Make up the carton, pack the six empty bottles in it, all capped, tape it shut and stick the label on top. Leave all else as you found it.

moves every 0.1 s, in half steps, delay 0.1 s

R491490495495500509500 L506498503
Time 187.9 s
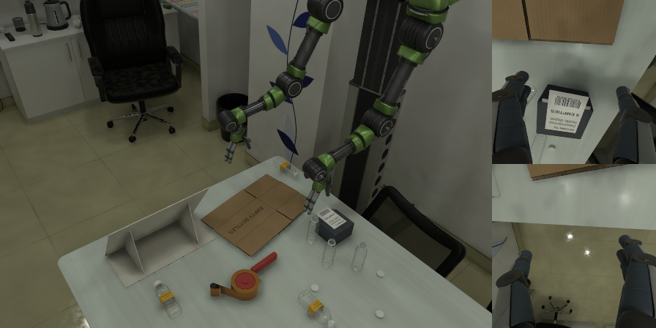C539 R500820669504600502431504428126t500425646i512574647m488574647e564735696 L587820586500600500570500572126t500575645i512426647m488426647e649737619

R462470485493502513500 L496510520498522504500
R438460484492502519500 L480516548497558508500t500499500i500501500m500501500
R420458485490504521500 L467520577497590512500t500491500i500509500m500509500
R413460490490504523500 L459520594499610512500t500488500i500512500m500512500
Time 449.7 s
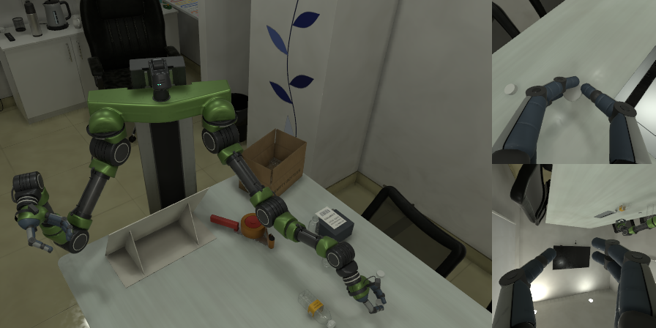C539 R364749462577538450549514586054t500464646i512535647m488535646e338812523 L627822463576565497479520404013t500519645i512499644m488478647e533794547

R500440502e502442496 L498438502e502442498
R498446500e502446500 L498446502e500442498
R498444502e504446500 L498444502e500442498
R498444502e502446500 L498444502e500440498
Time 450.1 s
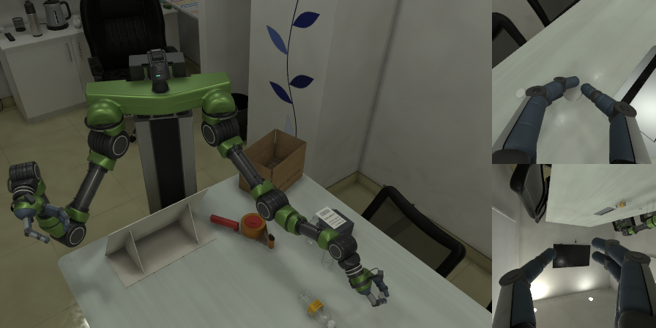C539 R364739462577539450549514586054t500464646i512535647m488535646e338802522 L627812463576565497479520404013t500519645i512499644m488478647e533785547

R500448504e504450504 L498448502e500442498
R500462502e509462507 L500462502e500448500
hold
hold
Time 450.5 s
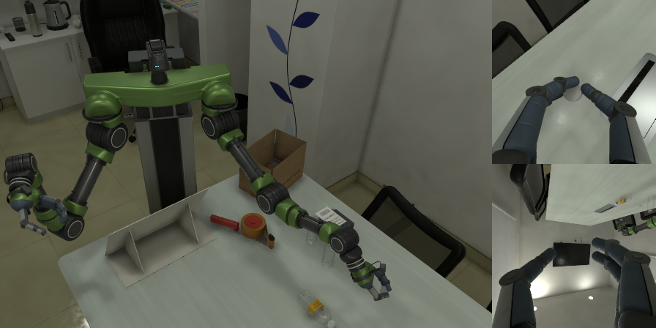C539 R364731462577538450549514586054t500464646i512535647m488535646e338795523 L627804463576565497479520404013t500519645i512499644m488478647e533777547

hold
L498496502
hold
hold
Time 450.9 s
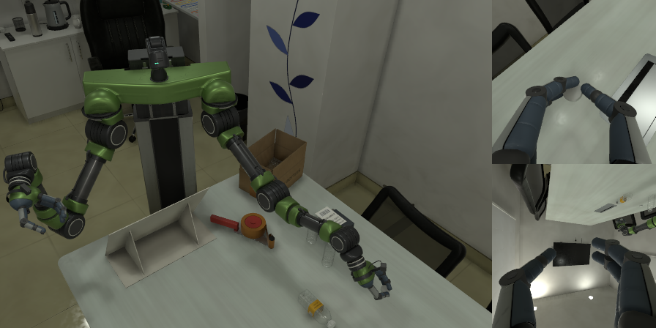C539 R364731462577538450549514586054t500464646i512535647m488535646e338795523 L627804463576565497479520404013t500519645i512499644m488478647e533777547

hold
B498504499
B493513497
B488525495
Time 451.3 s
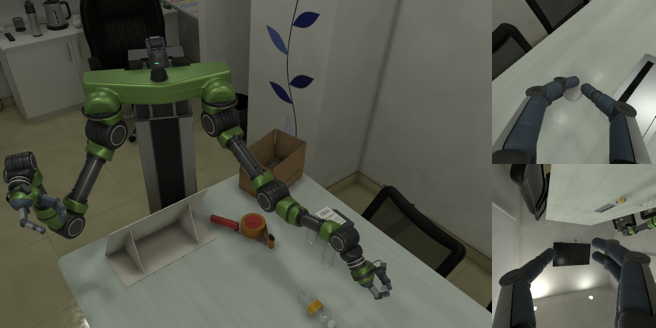C539 R364732463577538450549514586054t500464646i512535647m488535646e340795525 L628804463576565497479520404013t500519645i512499644m488478647e534777548

B482536493
B478545492
B474553490
B472558489
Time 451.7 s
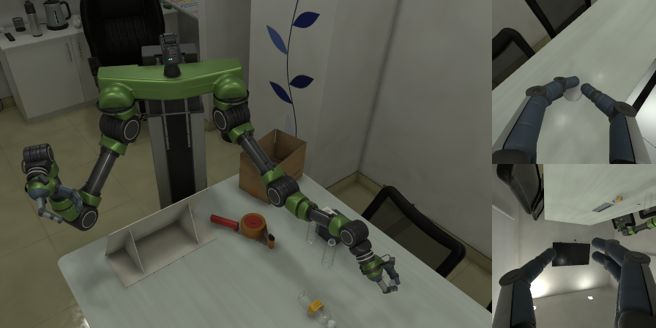C539 R379731479576538447551514585054t500464646i512535647m488535646e353795539 L642804473576565495476520405013t500519645i512499644m488478647e548777558

B471561488
B471561488
B471559488
Lt500495499m500512496 B473555489
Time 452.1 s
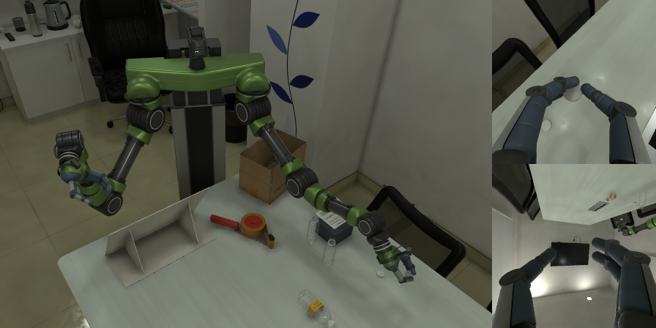C539 R394731496574538445554514583054t500464646i512535647m488535646e372795559 L656804481575565492473520406013t500519645i512499644m488478647e567777570

B476549490
B480541492
B484532494
B490521496
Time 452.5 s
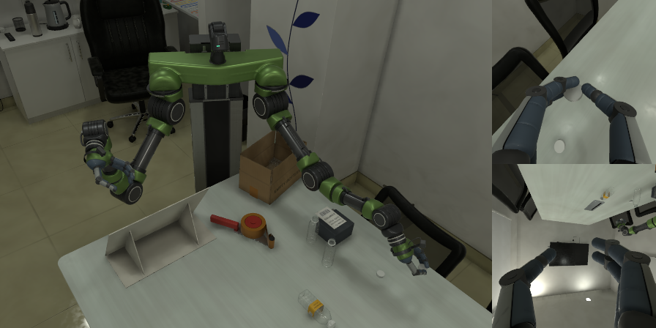C539 R407730509573539443556514582054t500464646i512535647m488535646e386795572 L669804488575565490471520406014t500520645i512499644m488479646e582777579

B495509498
hold
hold
hold
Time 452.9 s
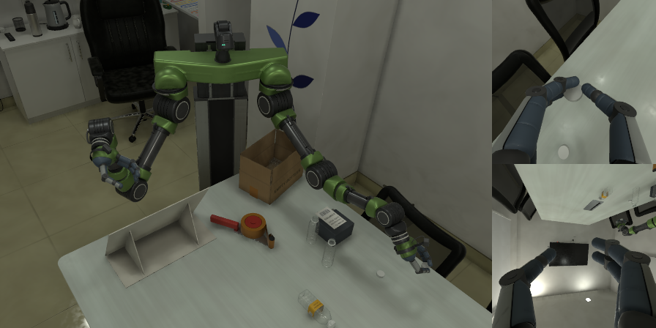C539 R407731510573538443556514581054t500464646i512535647m488535646e388795574 L669804488575565490471520407014t500520646i512499644m488479646e583777580

hold
hold
hold
hold
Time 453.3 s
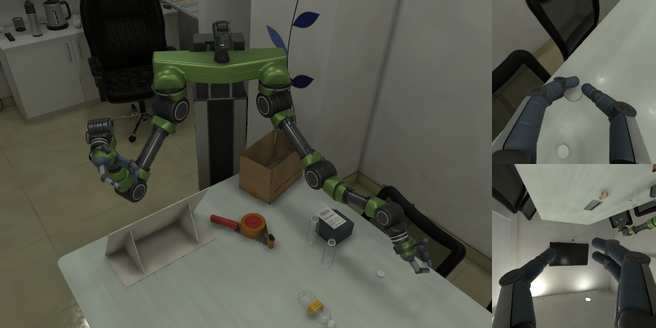C539 R408731511573538443556514581054t500464646i512535647m488535646e388795574 L670804489575565490471520406014t500520646i512499644m488479646e583777581

hold
L465504491518526494500
L432510480537554489500
L401518473550578481500
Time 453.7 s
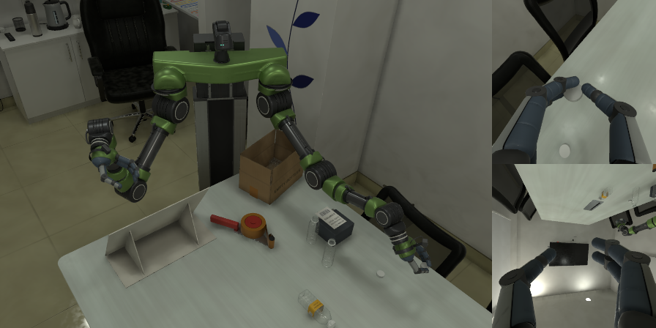C539 R408731511573538443556514581054t500464646i512535647m488535646e388795574 L664805487576564485457531415014t500520646i512499644m488479646e582779581

L391518470556588479500
L389520472556594477500
L389520470554596475500
L389520474552598473500
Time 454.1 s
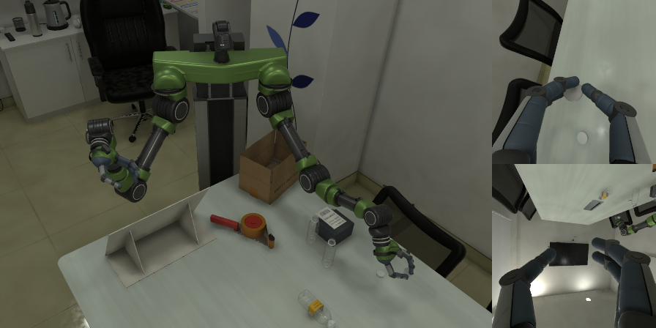C539 R408731511573538443556514581054t500464646i512535647m488535646e388795574 L646808481572561466430559460014t500520646i512499644m488479646e576783580

L389520474548598473500
L391520476546596474500
L391518476544596474500
L393516478542596472500
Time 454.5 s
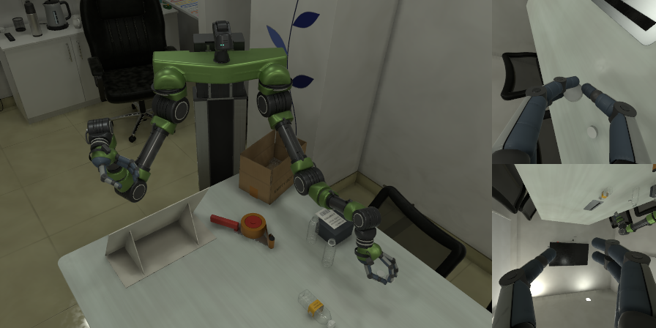C539 R408731511573538443556514581054t500464646i512535647m488535646e388795574 L628812477557562446434574515014t500520646i512499644m488479646e571786579

L393518478540596472500
L394518480538596472500m500510497
L394518482538594474500
L394516484538594474500
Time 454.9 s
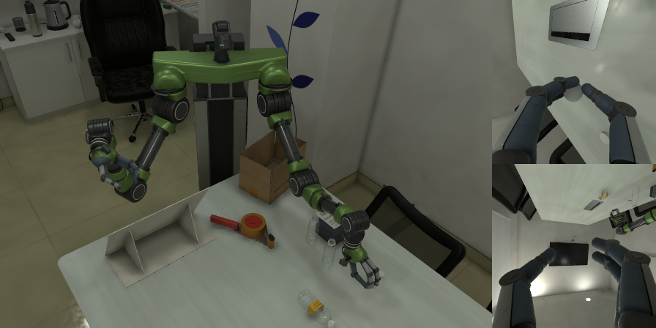C539 R408731511573538443556514581054t500464646i512535647m488535646e388795574 L610815473535568435467574559014t500520646i512499644m488479646e566786577

L394516486538594474500
L394514488536594475500
L391516492538594476500
L391516498538594476500
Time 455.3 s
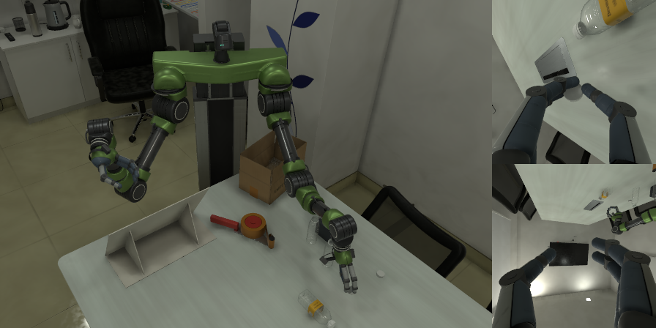C539 R408731511573538443556514581054t500464646i512535647m488535646e388795574 L593818471511578438514560578014t500520646i512499644m488479646e560784573

L388518504540594478500
L388516510540594478500
L385516519544594480500
L386516527546594480500
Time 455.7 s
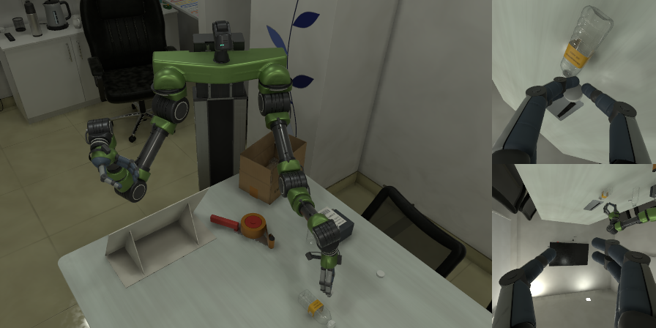C539 R407731511573538443556514581054t500464646i512535647m488535646e388795574 L576821472495588453555541573014t500520646i512499644m488479646e552781569

L393516532546588482500
L422510527533564489500
L457506518520536494500
hold
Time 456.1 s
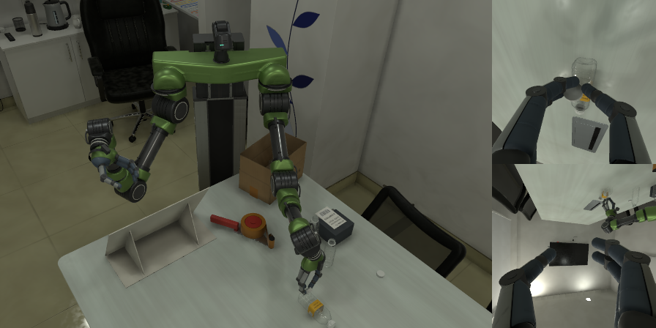C539 R407731511573538443556514581054t500464646i512535647m488535646e388795574 L562823477488596476583523551014t500520646i512499644m488479646e545778566

hold
hold
hold
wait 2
L502498504
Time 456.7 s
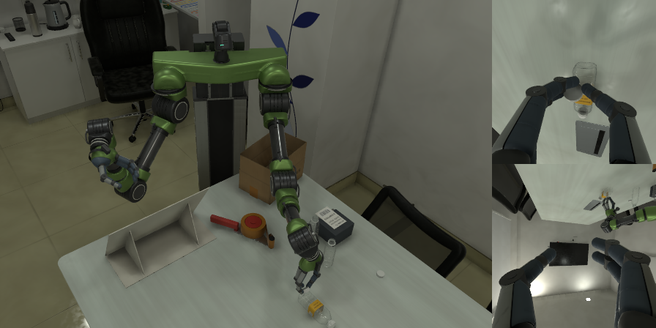C539 R407731511573538443556514581054t500464646i512535647m488535646e388795574 L562823477488597477584522550014t500520646i512499644m488479646e544778566

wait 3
L468504519516528495500
L433508536533558489500
L403512553549580485500
L395510562555588485500
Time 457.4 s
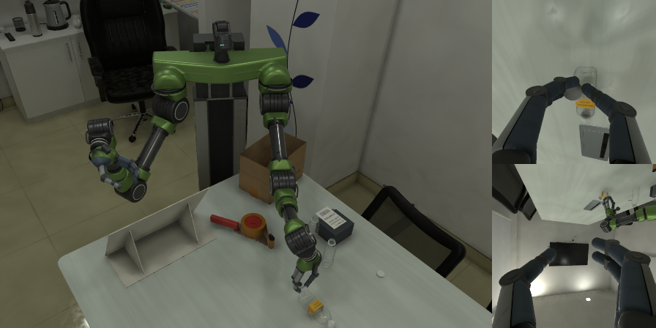C539 R408731511573538443556514581054t500464646i512535647m488535646e388795574 L556824480489599489592515536014t500520646i512499644m488479646e539778566

L396508570557588487500
L400508574559586486500
L407508577559584488500
L413508576559582488500
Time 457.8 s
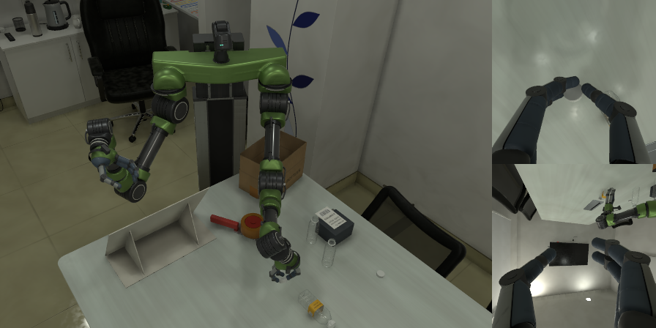C539 R407731511573538443556514581054t500464646i512535647m488535646e388795574 L539826492500597524600502491014t500520646i512499644m488479646e527779566

L420508574559582488500
L428510571557580487500
L440514564555580487500
L451518555551580487500
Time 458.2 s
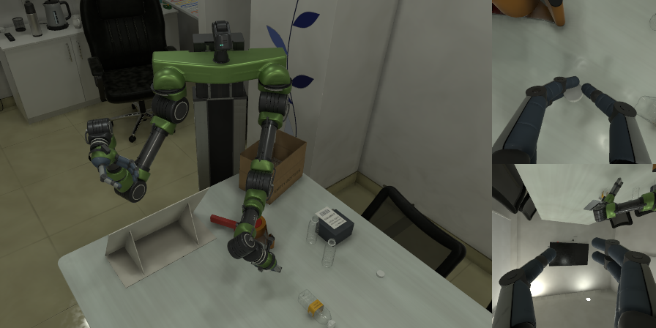C539 R407731511573538443556514581054t500464646i512535647m488535646e388795574 L526828504524584549586505449014t500520646i512499644m488479646e516783571

L465524539547580488500
L478530526541578488500
L489546515527556491500
L497556506514532495500
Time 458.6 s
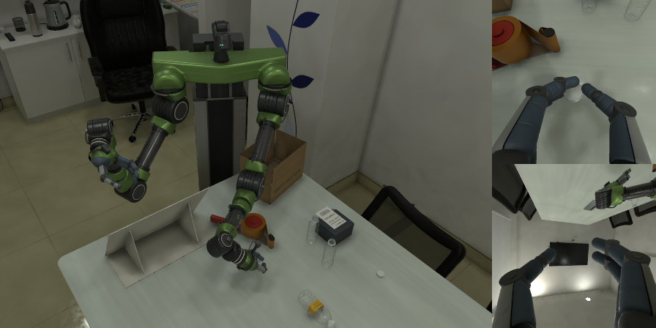C539 R407731511573538443556514581054t500464646i512535647m488535646e388795574 L521831510552568552557517420014t500520646i512499644m488479646e510790578

L502556504
L502546502
L502530504
L502520502
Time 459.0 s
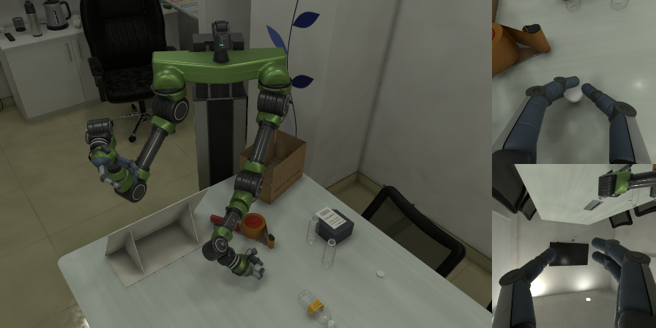C539 R407731511573538443556514581054t500464646i512535647m488535646e388795574 L521840510558565549550520416014t500520646i512499644m488479646e510790578

hold
Lt500495498m500507498
L500500502t500498499m500502499
Lt500501500i500499500m500499500
